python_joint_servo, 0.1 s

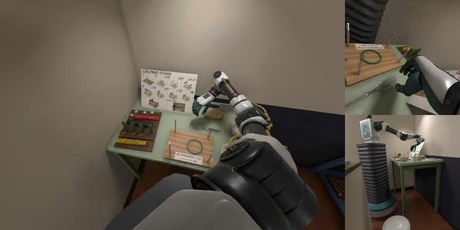R joints 19 59 65 104 -105 -88, 355 -492 986, -5 24 -97, 21 95 22, 34, tips 15 22 124, 21 71 126, 5 71 125, -13 71 122, -28 74 109. Torso joints 449. Base. Head -36 49. Camera 54 -53 1548, 53 -38 -75, -59 -81 0
arm.servo_j([0.333, 1.031, 1.141, 1.822, -1.826, -1.532])
arm.gripper.move(0.034)
arm.move_thumb(0.015, 0.022, 0.124)
arm.move_index(0.021, 0.071, 0.126)
arm.move_middle(0.005, 0.071, 0.125)
arm.move_ring(-0.013, 0.071, 0.122)
arm.move_little(-0.028, 0.074, 0.109)
torso.move(0.449)
base.move(0.000, 0.000, 0.000)
head.move(-0.626, 0.851)

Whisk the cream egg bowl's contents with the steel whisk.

arm.servo_j([0.260, 1.068, 1.202, 1.815, -1.857, -1.689])
arm.gripper.move(0.035)
base.move(0.000, 0.000, 0.001)
